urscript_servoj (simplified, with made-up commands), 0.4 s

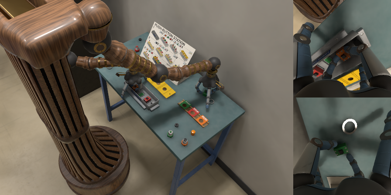R joints 22 38 -10 44 6 -82 -147, 758 -461 26, 0 0 -100, -66 75 0, 52, tips 0 -35 179, 146 0 158, 0 36 179, -146 0 157. L joints -85 1 39 98 -5 -98 -42, 413 -83 27, 5 6 -100, -5 100 5, 24, tips 0 21 178, 116 0 177, -1 -22 177, -115 0 177. Torso joints 640. Base. Camera -374 -1039 1458, 43 45 -78, 73 -68 1
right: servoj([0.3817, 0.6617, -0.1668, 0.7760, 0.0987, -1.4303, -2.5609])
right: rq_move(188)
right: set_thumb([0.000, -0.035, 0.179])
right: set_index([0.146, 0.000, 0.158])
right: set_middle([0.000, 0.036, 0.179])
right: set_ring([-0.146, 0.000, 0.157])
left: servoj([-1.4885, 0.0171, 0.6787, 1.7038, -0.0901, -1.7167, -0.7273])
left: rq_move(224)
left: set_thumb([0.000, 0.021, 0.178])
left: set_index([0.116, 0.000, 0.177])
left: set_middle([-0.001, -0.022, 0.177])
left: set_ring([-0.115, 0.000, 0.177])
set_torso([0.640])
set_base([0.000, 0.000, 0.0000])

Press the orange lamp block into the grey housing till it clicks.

right: servoj([0.3813, 0.6619, -0.1670, 0.7782, 0.0985, -1.4330, -2.5602])
right: set_thumb([0.000, -0.036, 0.179])
right: set_index([0.145, 0.000, 0.158])
left: servoj([-1.4835, 0.0157, 0.6779, 1.7071, -0.0839, -1.7210, -0.7338])
left: rq_move(244)
left: set_thumb([-0.001, 0.003, 0.168])
left: set_index([0.117, 0.000, 0.176])
left: set_middle([0.000, 0.002, 0.164])
set_torso([0.639])
